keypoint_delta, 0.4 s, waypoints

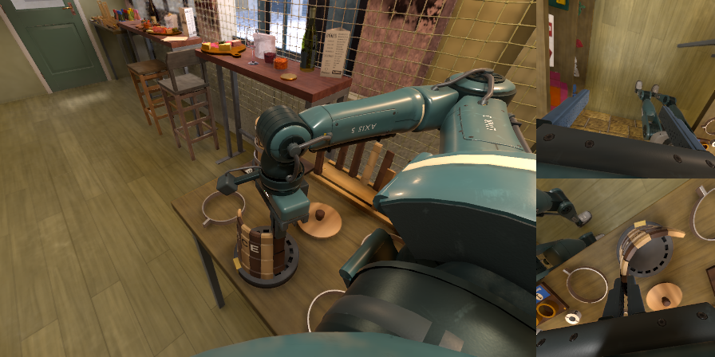R 20 375 281, 0 100 0, -41 0 91, 7. L -535 128 -114, 0 100 0, 73 0 68, 110. Base. Head -43 41. Camera 1425, 0 66 75, 100 0 0

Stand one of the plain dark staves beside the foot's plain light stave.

R499512500498500506504500493 L500500500 B500500500 E501500
